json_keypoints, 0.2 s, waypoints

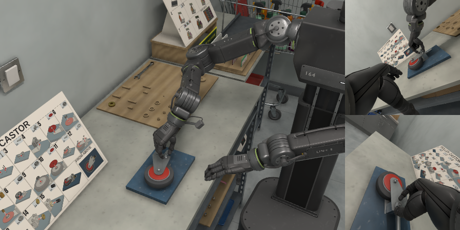R 553 -395 73, 0 0 -100, 92 -39 0, 9, tips 13 24 104, 16 53 105, 5 38 59, -8 34 54, -18 35 47. L 589 -168 117, 12 -27 -96, -41 87 -29, 81, tips 13 10 103, 18 -89 104, 3 -90 105, -11 -90 102, -24 -88 86. Base. Camera 1316 100 938, -68 -41 -61, -52 85 0
{"right": {"points": [553.8, -394.8, 193.0, 540.1, -389.5, 73.1, 566.6, -400.9, 73.0], "thumb": [12.6, 24.2, 104.3], "index": [15.8, 53.4, 105.1], "middle": [5.4, 37.7, 58.8], "ring": [-8.3, 33.9, 53.7], "little": [-18.3, 34.5, 47.4]}, "left": {"points": [573.9, -135.8, 231.4, 568.2, -124.1, 101.9, 609.0, -211.2, 131.3], "thumb": [12.6, 10.4, 103.3], "index": [17.7, -89.1, 104.2], "middle": [3.3, -89.6, 105.2], "ring": [-10.5, -90.1, 102.1], "little": [-23.7, -87.9, 85.7]}, "base": [0.0, 0.0, 0.000]}

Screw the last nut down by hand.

{"right": {"points": [553.7, -394.9, 193.0, 543.8, -391.1, 73.1, 562.8, -399.3, 73.0], "thumb": [1.6, 30.2, 104.4], "index": [25.8, 47.4, 105.0], "ring": [-8.3, 34.0, 53.9], "little": [-18.1, 34.5, 47.4]}, "left": {"points": [573.8, -135.9, 231.3, 568.1, -124.2, 101.9, 608.9, -211.3, 131.3]}}
